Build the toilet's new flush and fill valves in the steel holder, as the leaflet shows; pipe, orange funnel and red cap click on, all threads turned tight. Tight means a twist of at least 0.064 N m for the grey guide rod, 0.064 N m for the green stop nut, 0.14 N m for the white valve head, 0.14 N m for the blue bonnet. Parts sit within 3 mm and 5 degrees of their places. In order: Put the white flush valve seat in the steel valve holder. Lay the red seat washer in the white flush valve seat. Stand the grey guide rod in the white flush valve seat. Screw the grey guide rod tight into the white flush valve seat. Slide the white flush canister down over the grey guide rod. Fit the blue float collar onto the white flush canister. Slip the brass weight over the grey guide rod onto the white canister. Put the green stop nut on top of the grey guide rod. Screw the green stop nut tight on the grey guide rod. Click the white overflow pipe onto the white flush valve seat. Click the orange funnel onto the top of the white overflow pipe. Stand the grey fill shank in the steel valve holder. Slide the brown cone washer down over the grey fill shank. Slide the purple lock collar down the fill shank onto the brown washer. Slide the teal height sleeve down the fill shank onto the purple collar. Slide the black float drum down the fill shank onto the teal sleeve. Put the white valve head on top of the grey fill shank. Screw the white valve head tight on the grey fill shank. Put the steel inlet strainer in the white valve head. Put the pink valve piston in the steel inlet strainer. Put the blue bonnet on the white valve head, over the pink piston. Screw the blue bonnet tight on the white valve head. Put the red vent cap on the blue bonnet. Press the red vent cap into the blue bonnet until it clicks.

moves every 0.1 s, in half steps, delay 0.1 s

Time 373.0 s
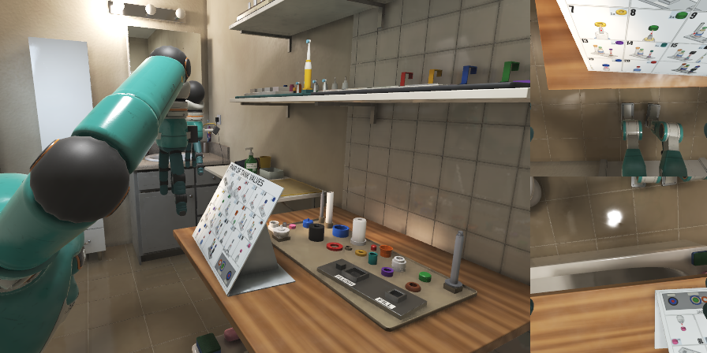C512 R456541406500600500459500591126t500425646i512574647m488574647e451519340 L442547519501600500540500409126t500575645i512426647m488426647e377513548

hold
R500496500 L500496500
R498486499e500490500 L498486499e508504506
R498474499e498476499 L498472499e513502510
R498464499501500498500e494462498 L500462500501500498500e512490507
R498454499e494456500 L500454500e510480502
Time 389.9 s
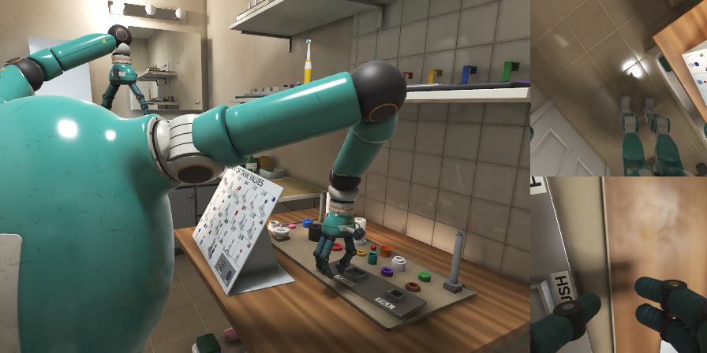C512 R542598446493600496412492452026t500478646i512520647m488520647e543493389 L381504536501600500598499483126t500575645i512426647m488426647e330480494

hold
hold
R500512500
R502526501
R502536501
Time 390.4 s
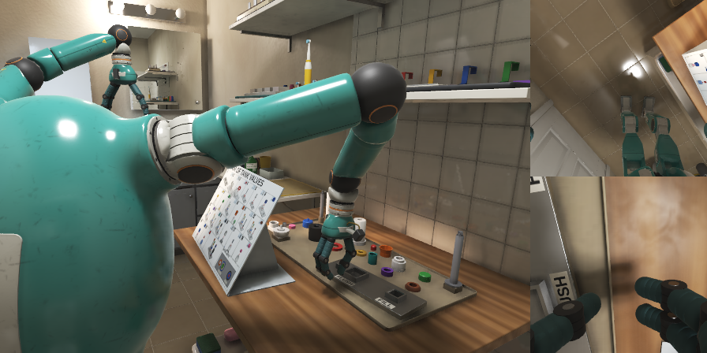C512 R543602446493600496412492452026t500478646i512520647m488520647e544494391 L381504536501600500598499483126t500575645i512426647m488426647e330480494

R500540500
R500536500
R500528500
R500520500
R500514500
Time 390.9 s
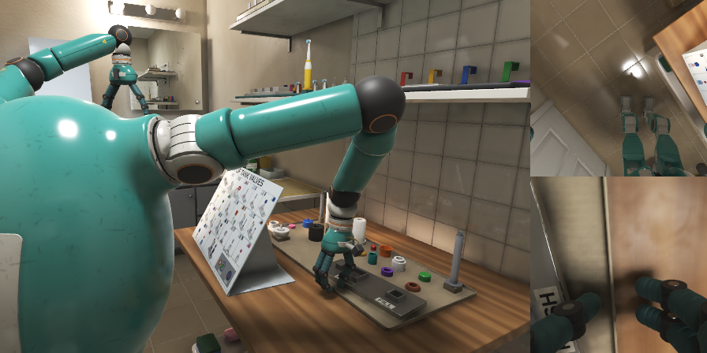C512 R543609446493600496412492453025t500478645i512520647m488520647e545498395 L381504536501600501598499483126t500575645i512426647m488426647e330480494

R500508500
hold
hold
hold
R497502498t500498501
R493500496
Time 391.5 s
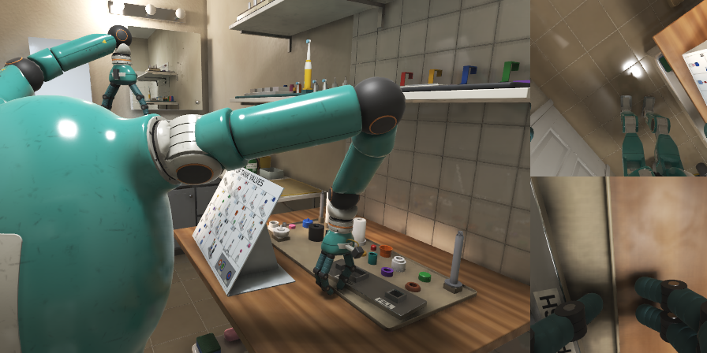C512 R543610446493600496412493452025t500479645i512520647m488520647e545498395 L381504536501600500598499483126t500575645i512426647m488426647e330480494

R491500496t500498501
R487500494t500499501
R482502490
R479502488t500501500
R476502486t500502500
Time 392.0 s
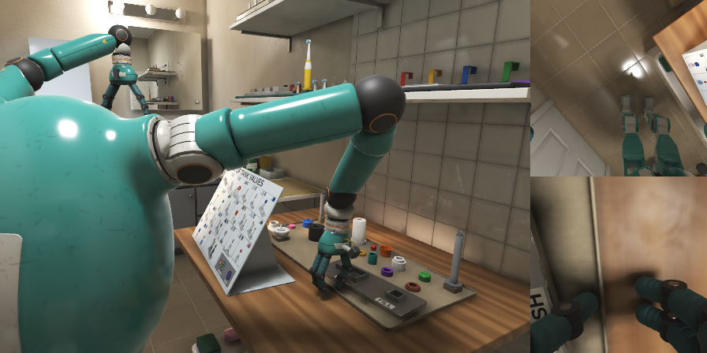C512 R539609445494600497412493452031t500473647i512520647m488520647e545497394 L381504536501600500598499483126t500575645i512426647m488426647e330480494

R474502485t500504499
R468504483499500502500t500508499
R461506479t500512498
R458506476t500518497
R460508477t500524495
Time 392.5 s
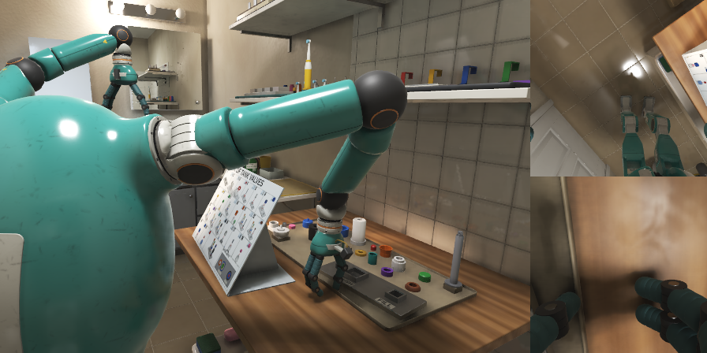C512 R535608442496600499412496453046t500457648i512520647m488520647e544495392 L381504536501600500598499483126t500575645i512426647m488426647e330480494

R461510479t500531494
R469514481t500531493
R471512483t500536492
Rt500540490
Rt500542488
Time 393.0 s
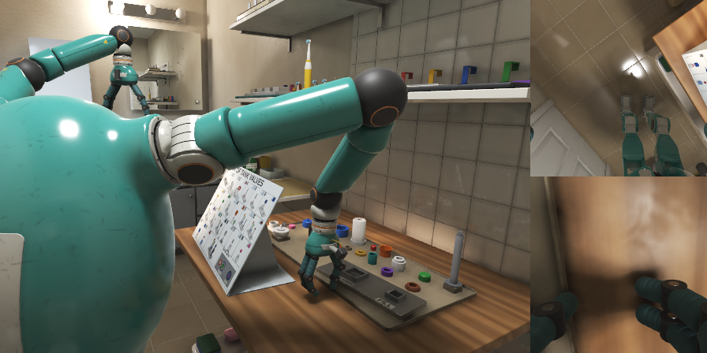C512 R533608442497600499412497453043t500460648i512520647m488520647e544495391 L381504537501600500598500483126t500575645i512426647m488426647e330480494

Rt500545486
Rt500545485
Rt500546484
R467512480
R464512478
R461512476
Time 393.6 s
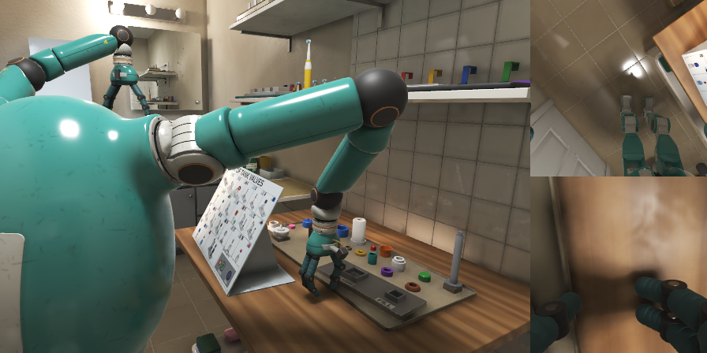C512 R534608442498600500412498453041t500462648i512520647m488520647e544495391 L382504537500600500598500483126t500575645i512426647m488426647e330480494

R455512474
R450512471t500545484
R450512471
R454512471
R456512472
